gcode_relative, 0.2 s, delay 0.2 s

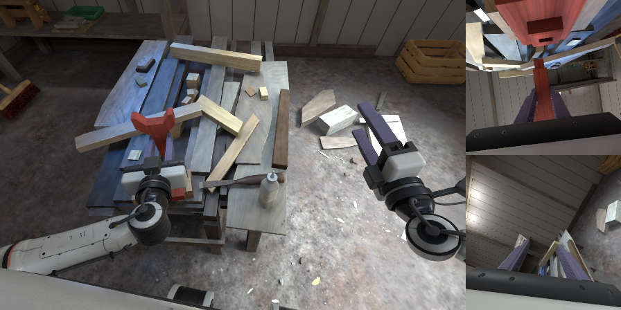R 559 -211 693, 97 23 0, 7 -27 -96, 75. L 505 269 600, 92 33 -20, -34 94 0, 33. Base. Head 10 52. Camera 144 13 1045, 61 11 -79, 17 -99 0

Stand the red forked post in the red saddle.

T2 G91 G1 X0.0 Y0.0 Z0.0 A0.0 B0.0 C0.0 S0.4
M100 (base) -23.2 0.0 0.0
